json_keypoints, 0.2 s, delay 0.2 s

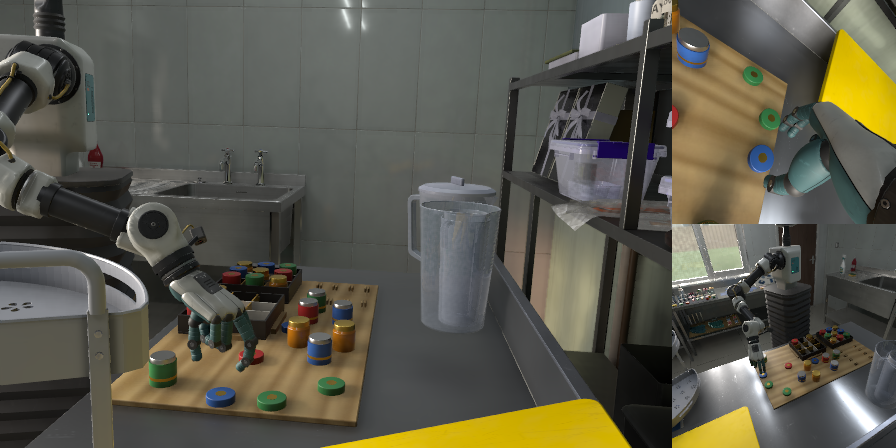R 369 -617 885, 0 0 -100, 88 -47 0, 64, tips 15 7 125, 24 86 126, 6 86 125, -10 40 66, -21 39 60. Base. Camera 370 -1476 1253, 20 96 -18, 98 -19 3
{"arm": {"points": [369.1, -616.8, 1005.0, 331.6, -597.0, 885.2, 405.8, -636.5, 884.9], "thumb": [14.7, 7.4, 124.6], "index": [24.1, 86.5, 125.6], "middle": [6.1, 86.3, 125.3], "ring": [-9.6, 40.5, 65.7], "little": [-21.4, 39.2, 59.5]}, "base": [0.0, 0.0, 0.000]}

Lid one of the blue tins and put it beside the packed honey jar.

{"arm": {"points": [368.6, -616.9, 961.1, 337.2, -600.3, 841.3, 399.2, -633.3, 841.0], "thumb": [14.8, 14.1, 124.6], "index": [24.1, 78.5, 125.7], "middle": [6.1, 77.6, 125.4], "ring": [-9.6, 40.4, 64.9], "little": [-20.7, 39.2, 58.9]}}
